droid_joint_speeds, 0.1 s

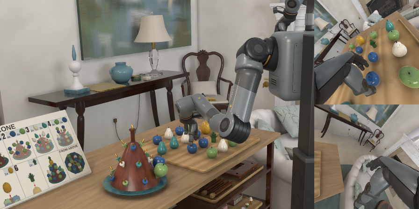R joints 84 56 -43 99 -111 99 -126, 544 -65 505, 0 0 -100, 100 0 0, 96, tips 17 -13 122, 29 106 123, 6 107 125, -18 107 121. L joints -28 18 18 123 44 -68 -30, 365 413 71, 0 0 -100, -96 27 0, 62, tips 17 -7 124, 27 -86 125, 6 -85 125, -13 -41 67. Torso joints 750. Base. Camera -1316 632 645, 97 -3 -23, -4 -100 -4

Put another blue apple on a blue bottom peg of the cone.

[0.00, 0.01, 0.01, 0.01, 0.00, 0.00, 0.00, 0.00, 0.000, 0.000, 0.000, 0.000, 0.000, 0.000, 0.000, 0.000, 0.000, 0.000, 0.000, 0.000, 0.00, -0.04, -0.08, -0.21, -0.02, 0.19, -0.14, 0.44, 0.000, 0.000, 0.000, 0.000, 0.000, 0.000, 0.000, 0.000, 0.000, 0.000, 0.000, 0.000, 0.000, 0.000, 0.000, 0.00]
